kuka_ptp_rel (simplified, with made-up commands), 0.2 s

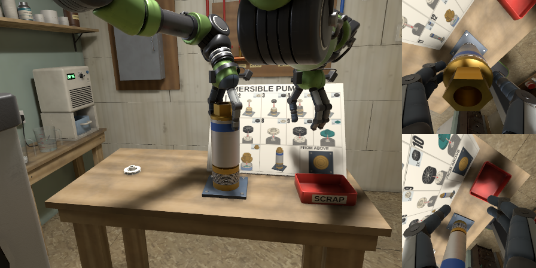R joints 25 16 81 34 -75 121, 584 -388 988, 0 0 -100, -85 -53 0, 67, tips 0 -43 145, 12 41 147, -12 41 147. L joints -35 43 39 37 -98 68, 530 -174 1001, 0 0 -100, -84 -54 0, 83, tips 0 51 145, 12 -50 147, -12 -50 147. Torso joints 816. Base. Camera -172 -237 1177, 94 18 -29, 17 -98 -4

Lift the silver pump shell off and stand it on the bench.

R: GRIP(67.5)
L: PTP_REL {A1 0.04, A2 -0.64, A3 1.17, A4 0.52, A5 0.81, A6 2.04}
L: GRIP(57.1)
L: SET_thumb({thumb_x 0.0, thumb_y -5.7, thumb_z 0.0})
L: SET_index({index_x 0.0, index_y 6.0, index_z 0.0})
L: SET_middle({middle_x 0.0, middle_y 6.0, middle_z 0.0})
